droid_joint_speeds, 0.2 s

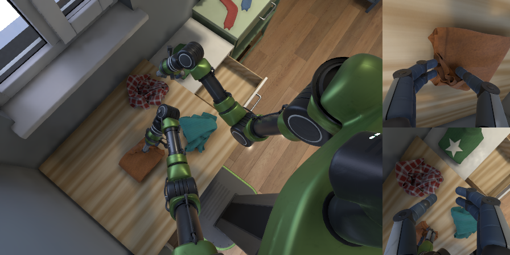R joints 8 8 113 25 -85 125, 571 -263 993, 19 -17 -97, -68 -73 0, 35, tips 0 -27 146, 12 26 146, -12 26 147. L joints -41 23 55 -46 -112 -54, 479 16 802, 5 28 -96, 2 96 28, 35, tips 0 27 145, 12 -25 146, -12 -25 147. Torso joints 694. Base. Camera 210 106 1918, 15 -24 -96, -79 -61 3

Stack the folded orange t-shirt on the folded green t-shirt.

[0.00, 0.00, 0.00, 0.00, 0.00, 0.00, 0.72, 0.000, 0.000, 0.000, 0.000, 0.000, 0.000, 0.000, 0.000, 0.000, 0.00, -0.01, 0.05, 0.06, 0.01, 0.03, 0.72, 0.000, -0.008, -0.001, 0.000, 0.000, 0.000, 0.000, 0.000, 0.000, 0.000, 0.000, 0.000, 0.00]
